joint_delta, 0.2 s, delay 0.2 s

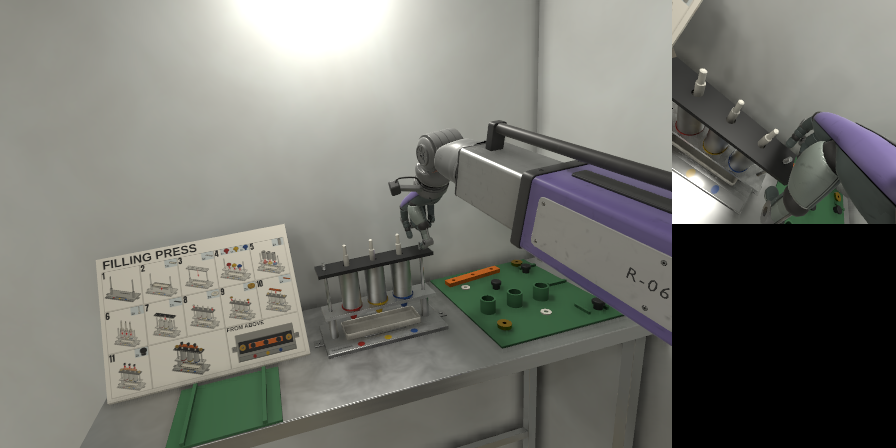R joints -8 102 111 -4 -66 5, 731 100 1071, -1 -1 -100, 100 5 -1, 35, tips 15 10 114, 15 84 114, 6 37 87, -8 31 78, -18 32 70. Torso joints 650. Base. Camera 8 356 1366, 95 -12 -29, -16 -98 -14

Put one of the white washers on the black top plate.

R594462465558540408484t501510491i502491491m500500501r500499499l500500500 B500500500
